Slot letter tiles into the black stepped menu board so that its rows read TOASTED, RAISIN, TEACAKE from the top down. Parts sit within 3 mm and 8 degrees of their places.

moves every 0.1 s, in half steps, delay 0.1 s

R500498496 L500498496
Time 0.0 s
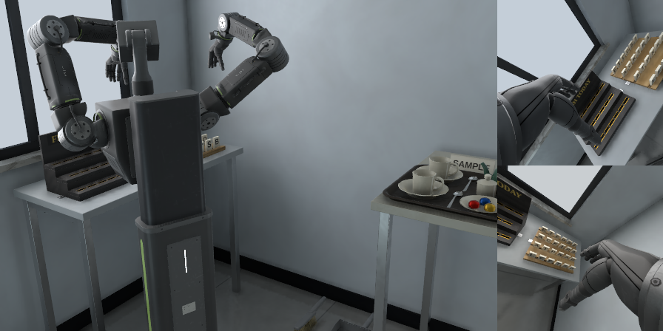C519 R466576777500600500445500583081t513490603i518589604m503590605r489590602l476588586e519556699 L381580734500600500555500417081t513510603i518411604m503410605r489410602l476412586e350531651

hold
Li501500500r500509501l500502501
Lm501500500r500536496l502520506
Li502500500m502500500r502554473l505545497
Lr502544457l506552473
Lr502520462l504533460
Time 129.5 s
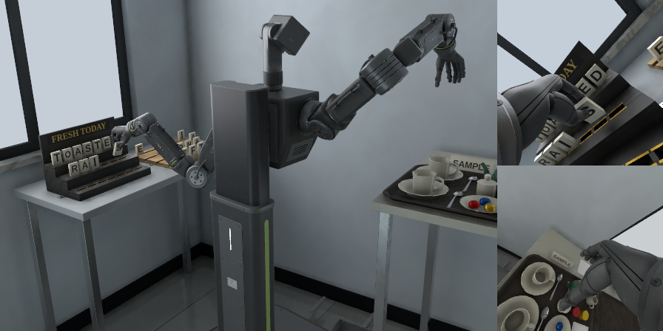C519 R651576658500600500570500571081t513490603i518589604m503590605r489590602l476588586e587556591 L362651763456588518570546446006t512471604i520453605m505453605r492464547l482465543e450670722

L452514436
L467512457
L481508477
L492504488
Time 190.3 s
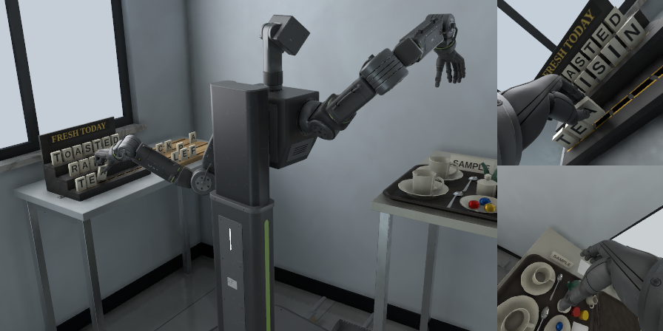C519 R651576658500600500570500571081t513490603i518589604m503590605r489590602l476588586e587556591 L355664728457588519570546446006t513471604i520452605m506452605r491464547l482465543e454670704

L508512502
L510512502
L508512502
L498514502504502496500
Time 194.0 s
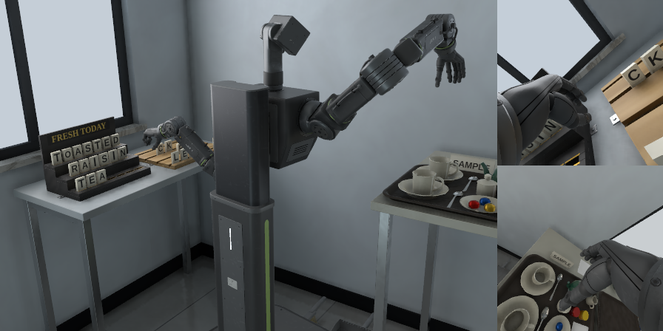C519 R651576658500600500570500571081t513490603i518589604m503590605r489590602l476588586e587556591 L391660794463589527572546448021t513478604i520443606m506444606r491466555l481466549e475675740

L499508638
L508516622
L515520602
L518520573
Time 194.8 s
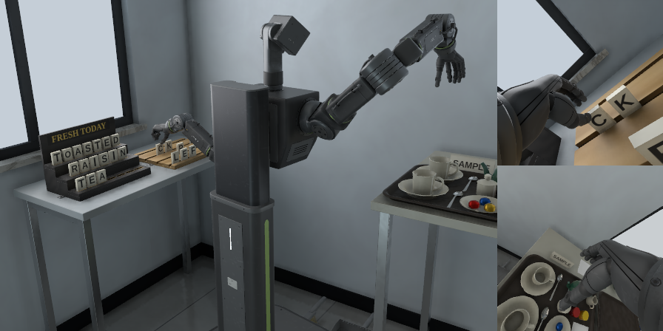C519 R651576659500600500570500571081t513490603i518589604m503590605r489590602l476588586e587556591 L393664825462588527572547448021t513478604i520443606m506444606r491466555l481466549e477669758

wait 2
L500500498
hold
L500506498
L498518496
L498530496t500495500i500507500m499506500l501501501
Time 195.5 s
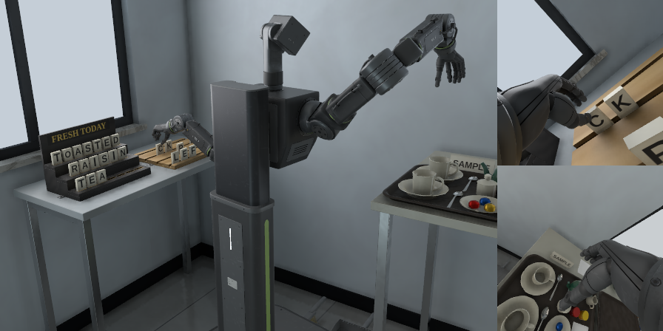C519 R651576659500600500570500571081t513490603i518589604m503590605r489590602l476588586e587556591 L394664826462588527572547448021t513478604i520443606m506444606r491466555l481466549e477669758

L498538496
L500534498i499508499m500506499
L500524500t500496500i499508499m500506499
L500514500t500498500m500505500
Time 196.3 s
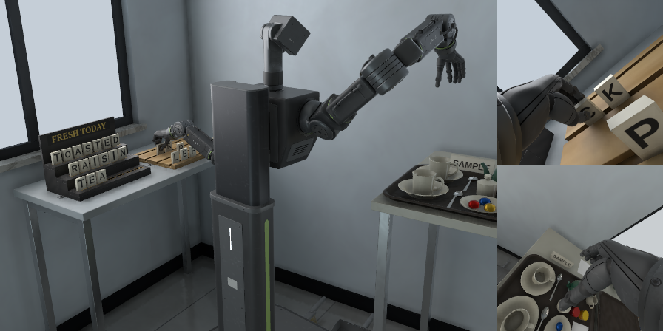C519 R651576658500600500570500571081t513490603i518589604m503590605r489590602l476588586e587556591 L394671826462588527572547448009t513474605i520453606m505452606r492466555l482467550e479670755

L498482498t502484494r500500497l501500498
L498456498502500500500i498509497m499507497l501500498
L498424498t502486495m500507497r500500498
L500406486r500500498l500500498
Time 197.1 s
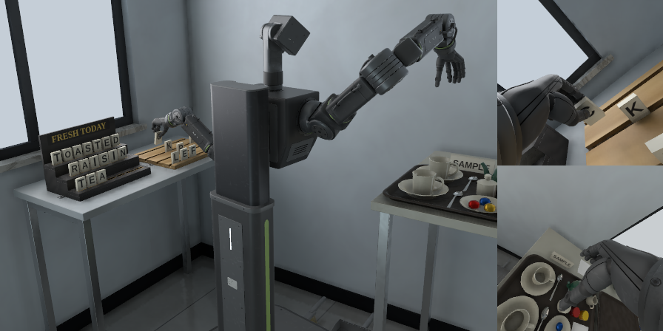C519 R651576659500600500570500571081t513490603i518589604m503590605r489590602l476588586e587556591 L394654821462588528572547449006t513471604i519453605m505453604r492466551l482467545e476668759

L503494358498500500500
L501502352496500502500
L497506350494498504500r500499499l500499499
L485510352492498504500
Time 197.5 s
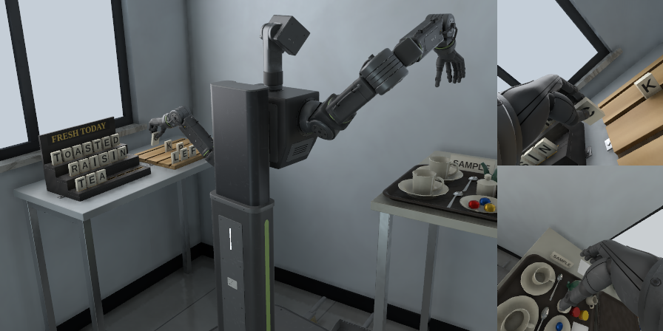C519 R651576659500600500570500571081t513490603i518589604m503590605r489590602l476588586e587556591 L395652801462588528571547448006t512471604i519454605m505453604r492467549l482466544e476672749

L471514355490496504500
L455518359490496504500
L440522366490496506500t502484494r500499499
L426524372492496506500
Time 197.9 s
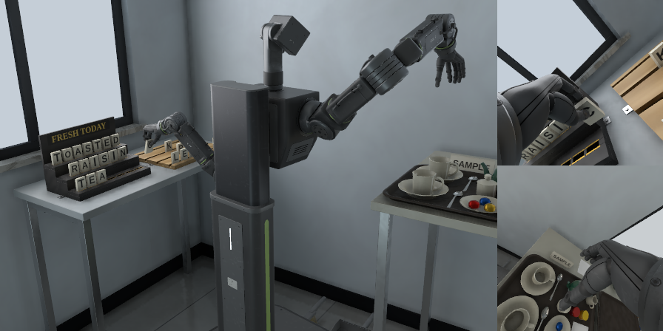C519 R651576658500600500570500571081t513490603i518589604m503590605r489590602l476588586e587556591 L391654778459588524571547447006t512471604i519454605m505453604r492466548l482465543e475676736

L420526377492498506500
L416526379492498504500
L414528381e457490425
L418526389
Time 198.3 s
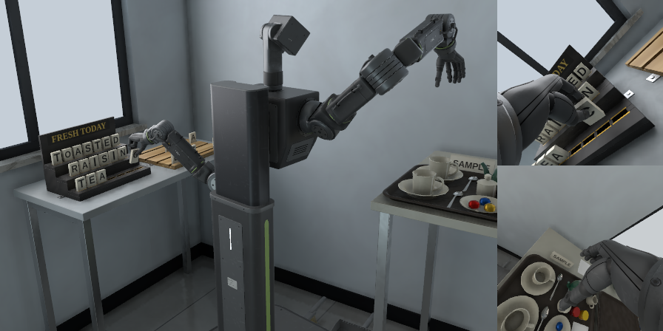C519 R651576658500600500570500571081t513490603i518589604m503590605r489590602l476588586e587556591 L379658758456588520570547446006t512471604i519453605m505453604r492465547l482465543e468677722

L429526402498498502500
L443522422
L458518443
L473512465
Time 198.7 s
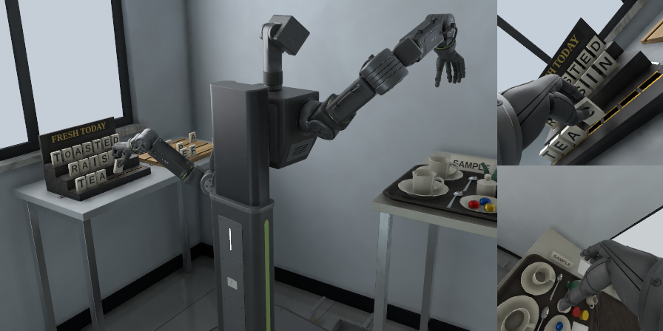C519 R651576658500600500570500571081t513490603i518589604m503590605r489590602l476588586e587556591 L367662742456588518570547445006t512471604i519453605m505453604r492465547l482465543e462674712

hold
hold
hold
hold
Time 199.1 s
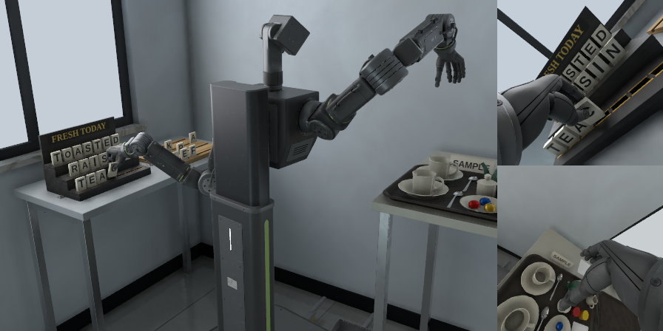C519 R651576658500600500570500571081t513490603i518589604m503590605r489590602l476588586e587556591 L363663737455588518570547446006t512471604i519453605m505453604r492465547l482465543e461674709

L490502508502496500500
L482504515504496498500
L484506515504496498500
L494508510
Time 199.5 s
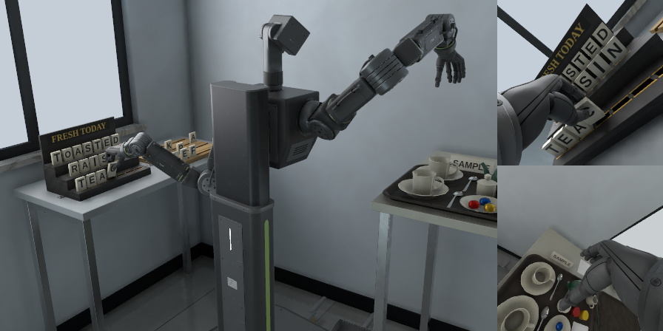C519 R651576658500600500570500571081t513490603i518589604m503590605r489590602l476588586e587556591 L362664738455588518571547447006t512471604i519453605m505453604r492465547l482465543e460673710

L504510504
L508510502
L510512502
L508512502
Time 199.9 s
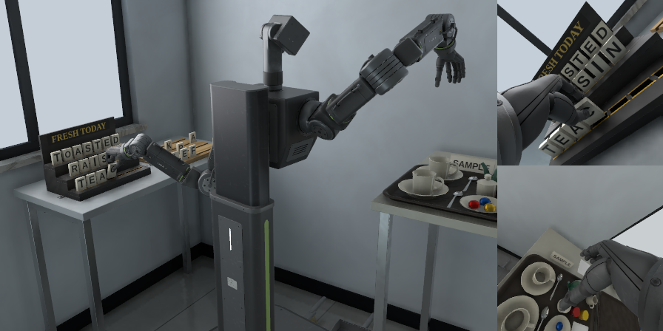C519 R651576658500600500570500571081t513490603i518589604m503590605r489590602l476588586e587556591 L362665739456588519571547448006t512471604i519453605m505453604r492465547l482465543e460674711

L500514500504502494500
L490514500508502490500e486496504
L482516499512504486500
L480516499513504484500
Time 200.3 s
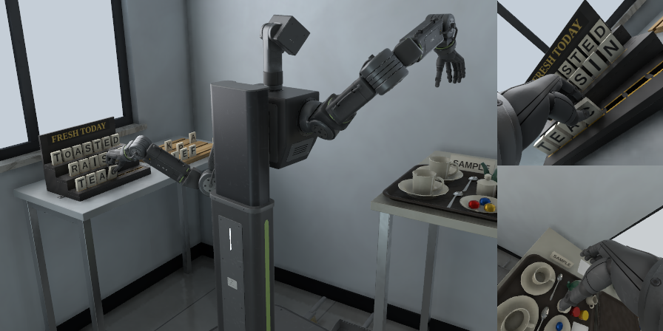C519 R651576658500600500570500571081t513490603i518589604m503590605r489590602l476588586e587556591 L362667739459589521572546449006t512471604i519454605m505453604r492465547l482465543e461674711

L484512501
L490508502506502492500
L496504502t503485495r499499499
hold
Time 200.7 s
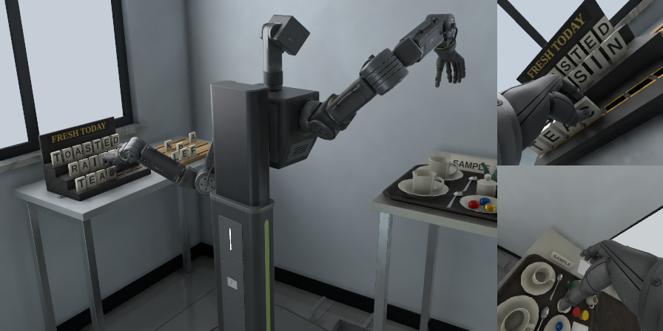C519 R651576658500600500570500571081t513490603i518589604m503590605r489590602l476588586e587556591 L360669739465590526575544450006t512471604i519453605m505452605r492465547l482465543e457673711

hold
L498502502t502489497i499506498m500505498
L498500502t501496499i500502499m500502499
Lt500501500i500499500m500499500
Li500499500m500499500
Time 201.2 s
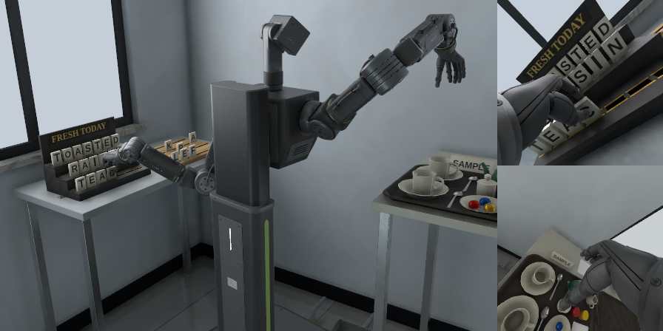C519 R651576658500600500570500571081t513490603i518589604m503590605r489590602l476588586e587556591 L360669739465590526575544450007t512472604i520453606m506452605r491464547l482465543e457673711

Lt500502500i500498500m500498500
L500498502t500502500i500498500m500498500
L504488506t500506500i499493500m500494500r500500501l500500501
L511476516t500505500i500493500r501502503
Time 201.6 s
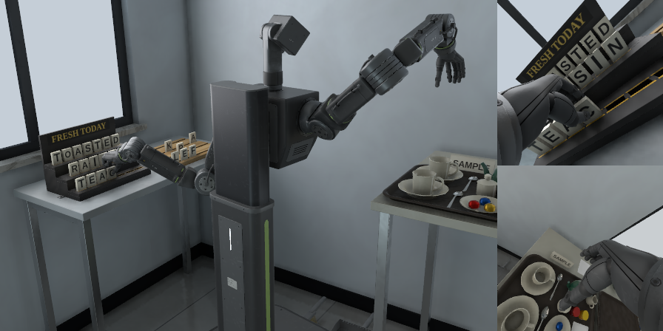C519 R651576658500600500570500571081t513490603i518589604m503590605r489590602l476588586e587556591 L360669739465590526575544450011t512474604i520451606m506450605r491464547l482465543e457673711

L525462535t500502500i500495500r500502505l501502504
L542454559r500501503l500501503
L561460582m500499500r500499504l501501505e524514547
L575472602r500500504e540518561
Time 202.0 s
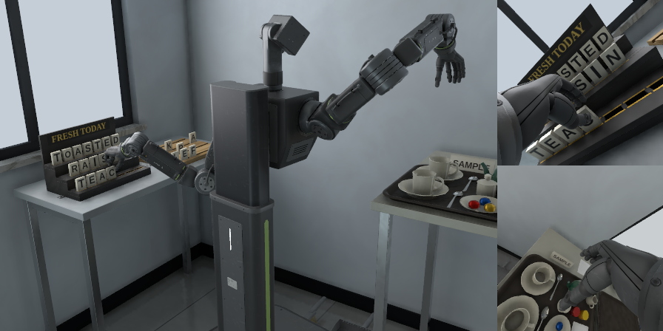C519 R651576658500600500570500571081t513490603i518589604m503590605r489590602l476588586e587556591 L363664743465590526575544450021t512478604i520444606m506444605r491466551l482467546e457673712

L586484613l501501502e554518570
L588490617r500501502l500500501e562516570
L590494619l500500501e566512570
L588496619500502502500e568508570
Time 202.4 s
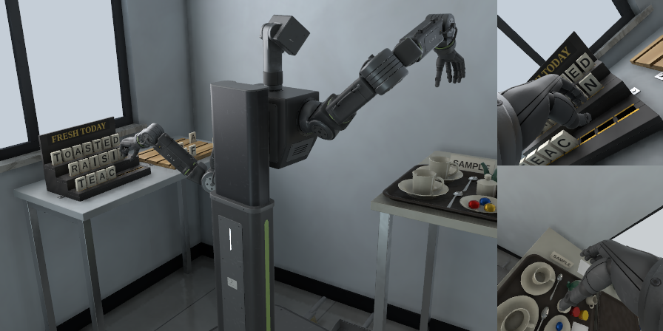C519 R651576658500600500570500571081t513490603i518589604m503590605r489590602l476588586e587556591 L376661760465590526575544450021t512477604i520444606m506444605r492466555l482467549e465676723

L584496623
L578496625
L570496630502502502500
L564496634
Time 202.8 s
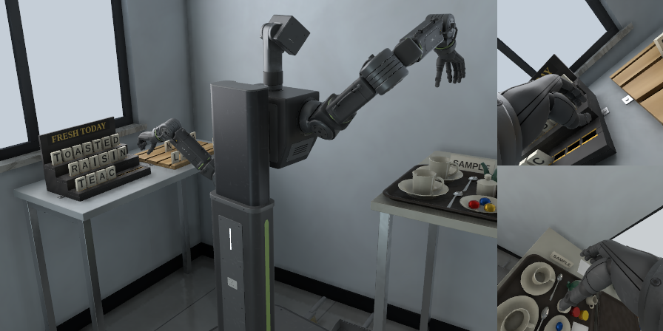C519 R651576658500600500570500571081t513490603i518589604m503590605r489590602l476588586e587556591 L389660779464590526574544449021t512477604i520444606m506444605r492466555l482467550e476677734

L557498638502502502500
L553498640
L551500640500502504500
L549498640
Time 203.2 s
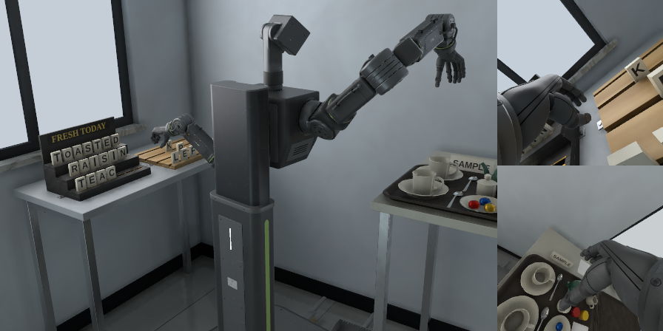C519 R651576659500600500570500571081t513490603i518589604m503590605r489590602l476588586e587556591 L399660801464589527574545449021t512477604i520444606m506444605r492466555l482467550e484674746

L549498640
L549498640502502502500
L549498638
L549498638502502502500
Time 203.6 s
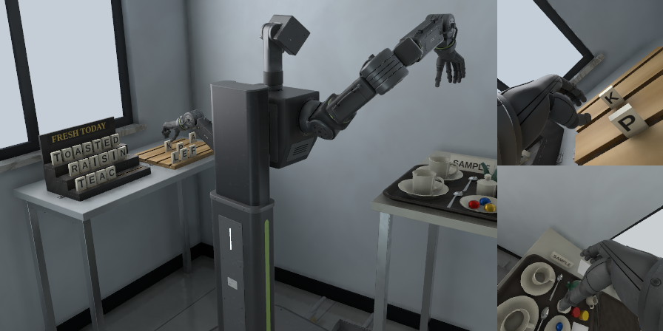C519 R651576659500600500570500571081t513490603i518589604m503590605r489590602l476588586e587556591 L407660823462589526573546449021t512477604i520444606m506444605r492466555l482467550e489669758

L549500638
L549500638
L551504638
L550508632
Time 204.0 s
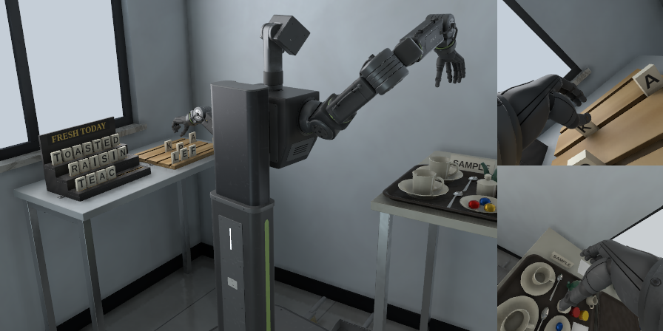C519 R651576659500600500570500571081t513490603i518589604m503590605r489590602l476588586e587556591 L415660846462588527572547449021t512477604i520444606m506444605r492466555l482467550e493661769

L550516616
L545522597
L536522571
L526520547
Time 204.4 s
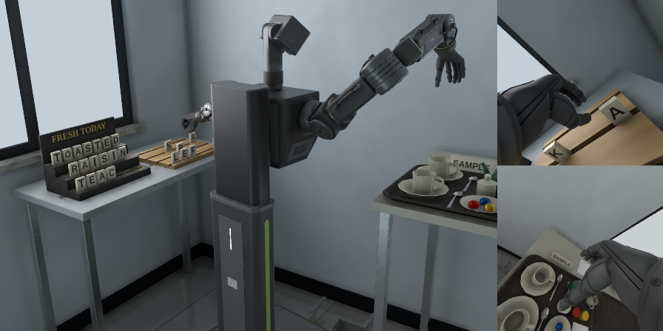C519 R651576659500600500570500571081t513490603i518589604m503590605r489590602l476588586e587556591 L423662865461588527572547449021t512477604i520444606m506444605r492466555l482467550e493652778

L515514524
L506506510
hold
hold
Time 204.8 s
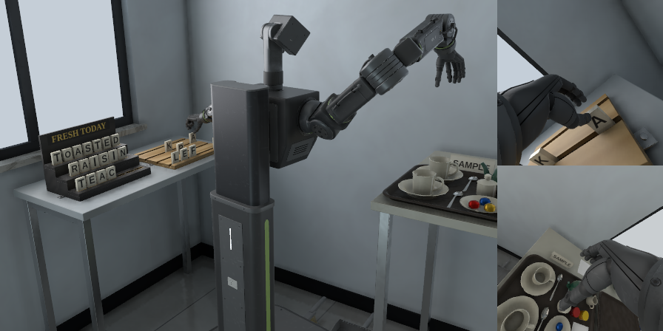C519 R651576659500600500570500571081t513490603i518589604m503590605r489590602l476588586e587556591 L426664871461588527572547449021t512477604i520444606m506444605r492466555l482467550e492649780

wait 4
L498500496
hold
hold
hold
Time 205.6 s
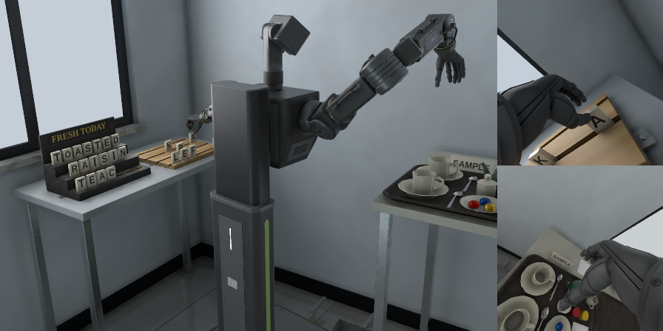C519 R651576659500600500570500571081t513490603i518589604m503590605r489590602l476588586e587556591 L426664871462588527572547449021t512477604i520444606m506444605r492466555l482467550e492649780

L500510496
L500522496t500498500i500504500m500503500
L500534496t500496500i500506500m500505500
L498536498t500496500i500506500m500505500
L498530498t500496500i500507499m500505500
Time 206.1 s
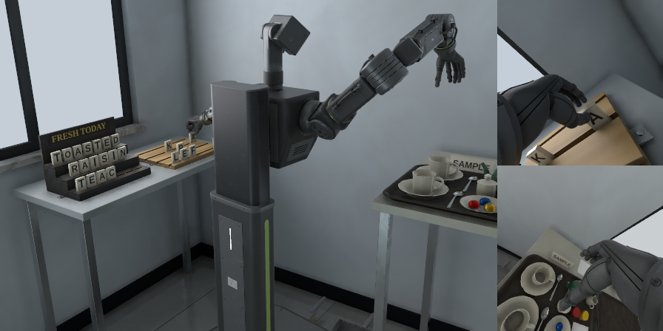C519 R651576659500600500570500571081t513490603i518589604m503590605r489590602l476588586e587556591 L427667871462588527572547449017t512476604i520447606m506446605r492466555l482467550e492650780

L498518498t500496500i500506499m500505500
Lt500498500i500506500m500505500
Lt500501500i500500499
Lt501494498i499503498m499503498
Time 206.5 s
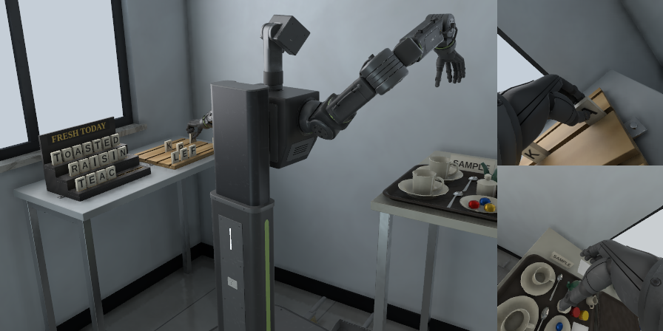C519 R651576659500600500570500571081t513490603i518589604m503590605r489590602l476588586e587556591 L427671871462588527572547449009t512473605i520452606m506451606r492466555l482467550e491651779

Lt502487496i499505497m499504497r500500498l500500498
L498488500t502482494i498507498m499506497
L498470498i498508497m500506497r500500497l501500498
L498436498l501500498
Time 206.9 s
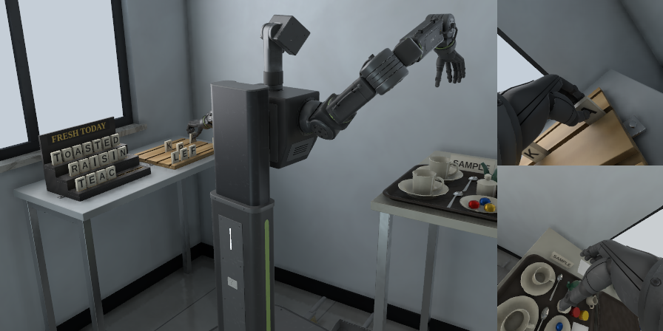C519 R651576659500600500570500571081t513490603i518589604m503590605r489590602l476588586e587556591 L427671871462588527572547449007t513472604i520453605m505452605r492466554l482467549e492651779

L496408492t502485495r500500498
L489398474r500500498l500500498
L482406449
L471434413r500500498l500500498
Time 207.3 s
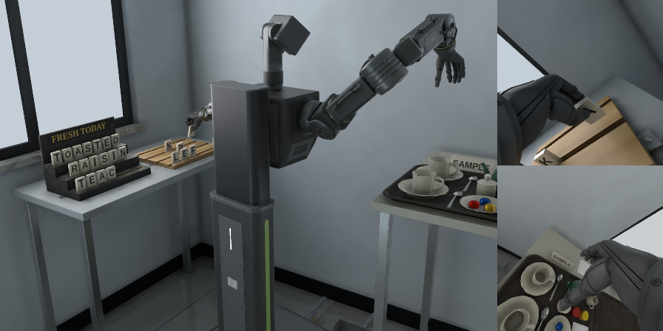C519 R651576659500600500570500571081t513490603i518589604m503590605r489590602l476588586e587556591 L426661870462588527572547449006t512471604i519453605m506453605r492467552l483467547e493649781

L460464385
L453486365r500499498l500499498
L449496356
L449500354
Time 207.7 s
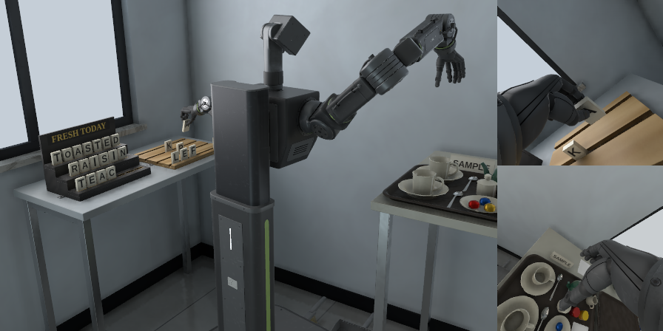C519 R651576659500600500570500571081t513490603i518589604m503590605r489590602l476588586e587556591 L422651857462588528572547449006t512471604i519453605m506453605r492467550l482467545e496653776

L449502354498500502500
L449504354496500502500r500499499l500499499
L449504352494498502500
L449504352494498502500
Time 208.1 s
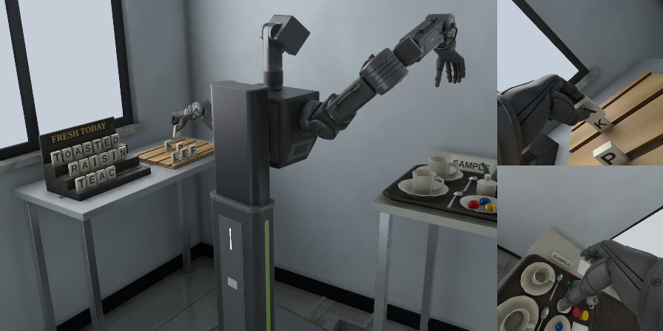C519 R651576659500600500570500571081t513490603i518589604m503590605r489590602l476588586e587556591 L413651832462588528571547448006t512471604i519453605m506453605r492466548l482466543e495662767

L449504354492498504500
L449502354492498504500r499499499
L447502354492496504500
L447504354492496504500
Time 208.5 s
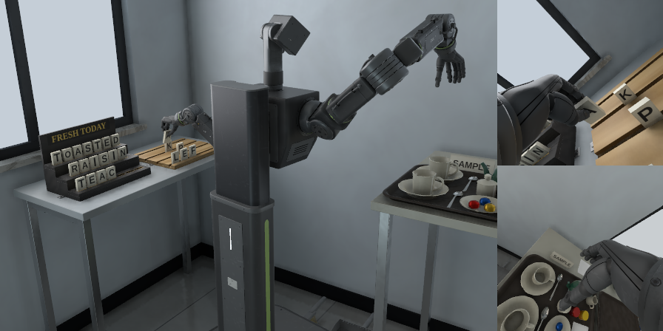C519 R651576659500600500570500571081t513490603i518589604m503590605r489590602l476588586e587556591 L405652809460588525571547447006t512471604i519453605m506453605r492465547l482465543e490669757

L445506356492496504500
L439512358492498504500
L433516362492498504500
L426522368494498504500
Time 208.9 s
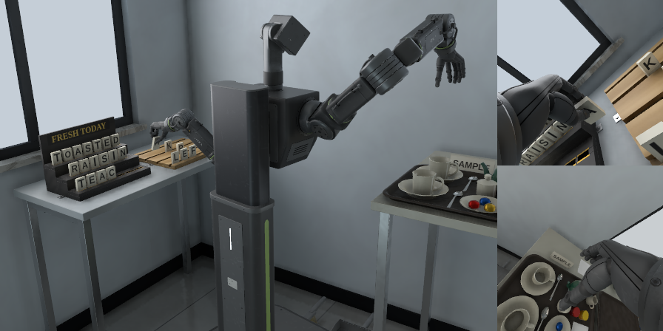C519 R651576659500600500570500571081t513490603i518589604m503590605r489590602l476588586e587556591 L398653789458588522570547447006t512471604i519453605m506453605r491464547l482465543e483674747

L422528373
L416532377496498502500
L416534381498498502500
L422534393
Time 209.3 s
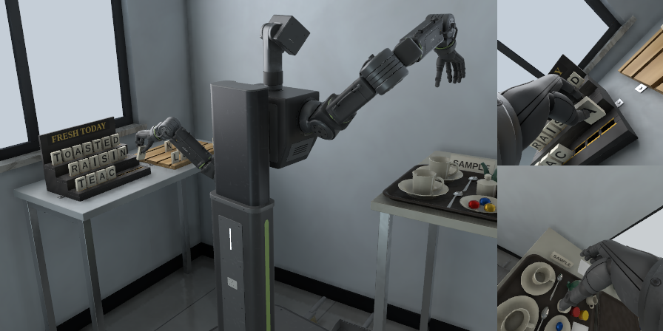C519 R651576658500600500570500571081t513490603i518589604m503590605r489590602l476588586e587556591 L384657766456588519570546445006t512471604i519453605m506453605r491464547l482465543e474676734

L433530406
L448522430
L464516453
L479510475
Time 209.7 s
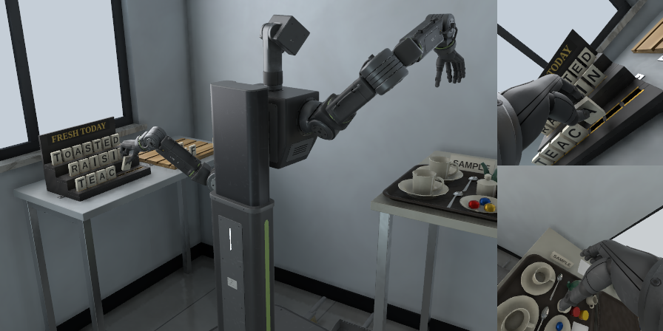C519 R651576658500600500570500571081t513490603i518589604m503590605r489590602l476588586e587556591 L373662750456588518570547446006t512471604i519453605m506453605r491464547l482465543e467676723

hold
L496502496t501484494i499507498
hold
L500500500
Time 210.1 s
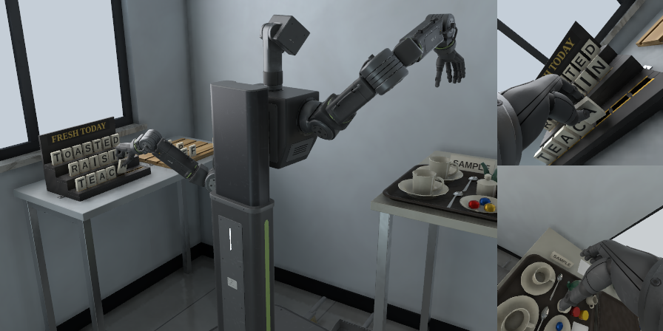C519 R651576658500600500570500571081t513490603i518589604m503590605r489590602l476588586e587556591 L370663747455588518570547446006t512471604i519453605m506453605r491464547l482465543e466676721

hold
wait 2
L500500502
L500502504
hold
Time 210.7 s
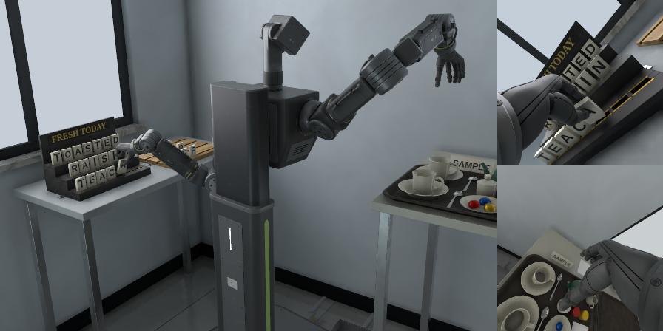C519 R651576658500600500570500571081t513490603i518589604m503590605r489590602l476588586e587556591 L370663747455588518570547446006t512471604i520453605m506452605r491464547l482465543e466676721

hold
hold
L490502504506496498500
L482504509510494494500
L484506509510494494500
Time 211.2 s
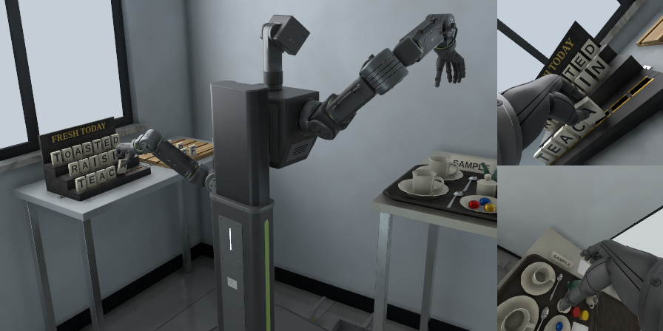C519 R651576658500600500570500571081t513490603i518589604m503590605r489590602l476588586e587556591 L370664747456588518570547446006t512471604i520453605m506452605r491464547l482465543e466676721

L492508506
L502510504
L508510502
L510512502
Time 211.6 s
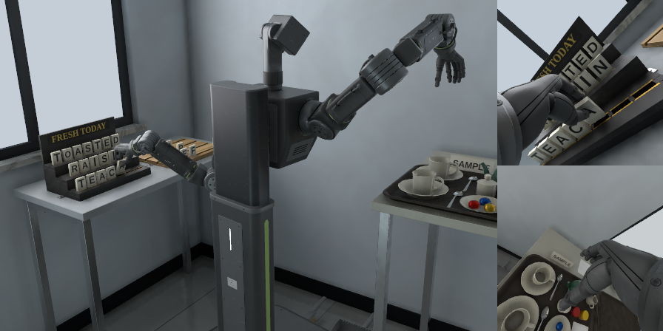C519 R651576658500600500570500571081t513490603i518589604m503590605r489590602l476588586e587556591 L368665748457588521573547450006t512471604i520453605m506452605r491464547l482465543e465676723

L508512502
L500514500504502496500
L490514500508504490500
L482516499512504486500e474494503
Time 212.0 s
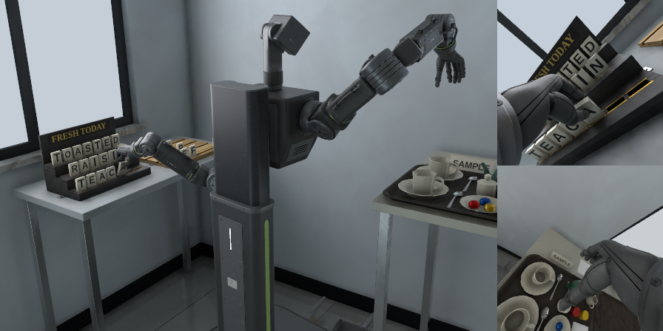C519 R651576658500600500570500571081t513490603i518589604m503590605r489590602l476588586e587556591 L370667749458588522573547450006t512471604i520453605m506453605r491464547l482465543e467676723

L478516501513504484500
hold
L490508502506502492500t503485495i499508497
hold
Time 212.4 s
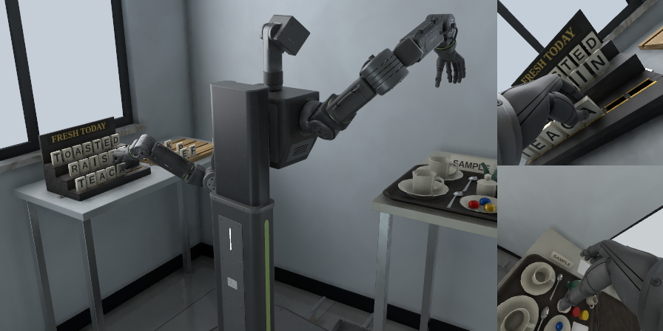C519 R651576658500600500570500571081t513490603i518589604m503590605r489590602l476588586e587556591 L367669748465589528575544452006t511471604i520453606m506452605r491464547l482465543e463675723

hold
hold
Lt502489496i499506498m499505498
Lt501496499i499502499m500502499
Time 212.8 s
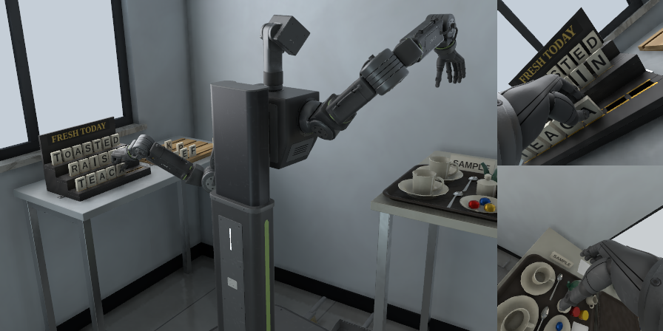C519 R651576658500600500570500571081t513490603i518589604m503590605r489590602l476588586e587556591 L367669748467590529576544452006t512471604i520453606m506452605r491464547l482465543e462675723

Lt500501500i500499500m500499500
L498500502t500501500i500499500m500499500
Lt500502500i500498500m500498500
L500496502t500502500i500498500m500498500
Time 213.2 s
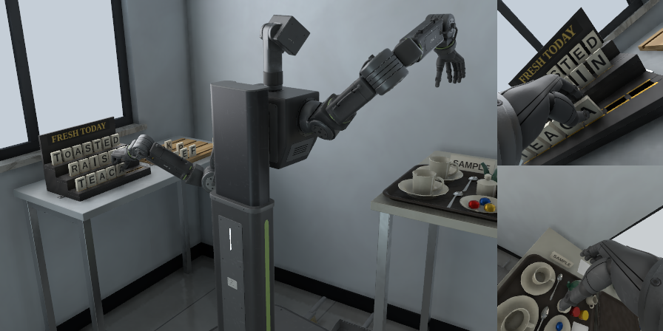C519 R651576658500600500570500571081t513490603i518589604m503590605r489590602l476588586e587556591 L367669749467590529576544452009t512473604i521451606m506450605r491464547l482465543e462675723

L504488506t500506500i500493500m500494500r500501501l500500501
L510478514r501502503
L523464531t501503501r500501505l500502504
L540454553i499498500l501503504
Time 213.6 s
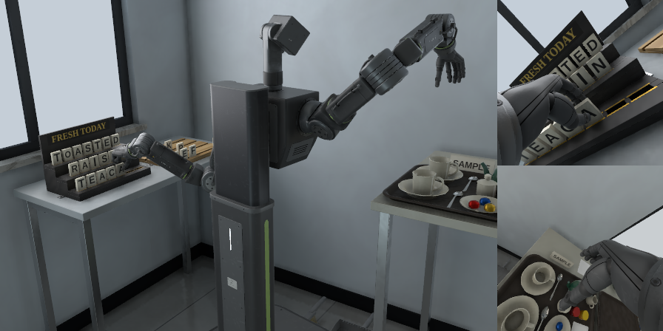C519 R651576658500600500570500571081t513490603i518589604m503590605r489590602l476588586e587556591 L368667750467590529576544452021t512478604i521445606m506445605r492466549l481465544e462675723

L557458578t501499500r500500502l501501504
L573470598r500500502l501500503e546506559
L582482609500502502500e562506566
L584490613498502504500r500500502
